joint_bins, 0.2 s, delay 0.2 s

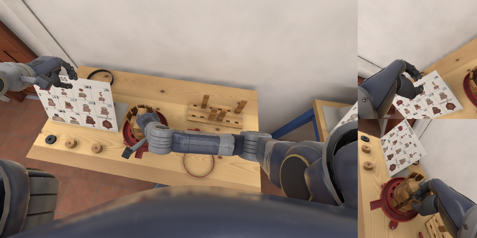R joints 13 25 -91 103 -8 -78 56, 332 105 235, 7 3 -100, 88 47 7, 5, tips 15 36 124, 24 55 126, 7 56 126, -10 43 56, -22 42 51. L joints 91 77 -89 111 71 -49 10, 473 341 408, 17 -3 -98, -96 20 -18, 17, tips 15 -31 124, 23 -62 126, 7 -63 125, -10 -40 66, -21 -40 59. Torso joints 805. Base. Head -5 65. Camera 93 -3 844, 42 -4 -91, -9 -100 0

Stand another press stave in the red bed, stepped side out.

129 127 127 126 127 130 128 0 128 128 128 128 128 128 128 128 128 128 128 128 128 128 128 128 128 128 128 128 128 128 46 128 128 128 128 128 128 128 128 128 128 128 128 128 128 128 128 128 128 128 128 128
